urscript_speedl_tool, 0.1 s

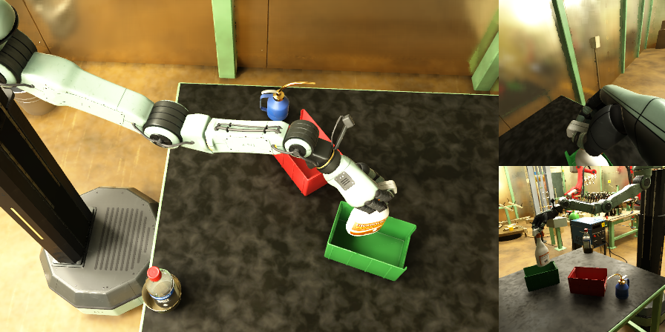R 319 1138 575, 67 70 26, 36 0 -93, 18, tips 19 38 148, 27 76 150, 5 74 149, -16 69 145. Camera 1552, -1 87 49, 100 1 0

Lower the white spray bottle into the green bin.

speedl(in_tool([0.000, 0.000, 0.000, 0.00, 0.00, 0.00]), a=5)
rq_move(247)
set_thumb([0.000, 0.000, 0.000])
set_index([0.000, 0.000, 0.000])
set_middle([0.000, 0.000, 0.000])
set_ring([0.000, 0.000, 0.000])
